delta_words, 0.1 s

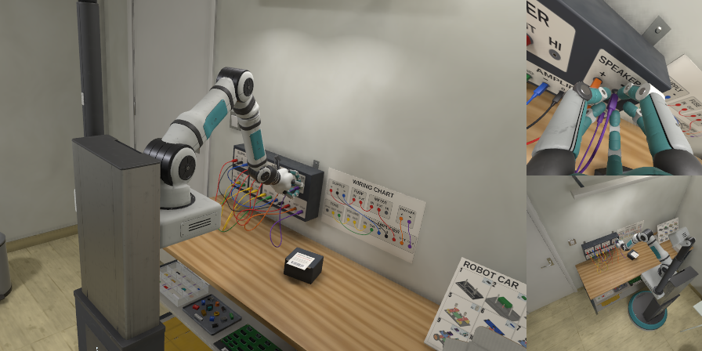R 195 650 1694, 65 44 62, 55 28 -78, 29, tips 0 -22 147, 21 -7 146, 13 18 147, -13 19 146, -21 -7 147. Base. Camera 1688, 3 34 94, 100 -9 0

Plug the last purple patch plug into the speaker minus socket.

R left 2 down 5 near 1 tipaway 5 ccw 1 tipright 6 close 1t500499500i500500500m500500500r501501499l500500500 B500500500
